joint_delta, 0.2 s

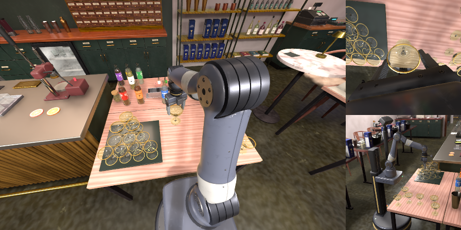R joints -9 26 83 0 71 -14, 494 68 288, 0 0 -100, 39 -92 0, 82. Torso joints 545. Base. Head -7 48. Camera 19 144 777, 66 -8 -74, -12 -99 0

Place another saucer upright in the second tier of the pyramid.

R438479484506538575497 B500500500
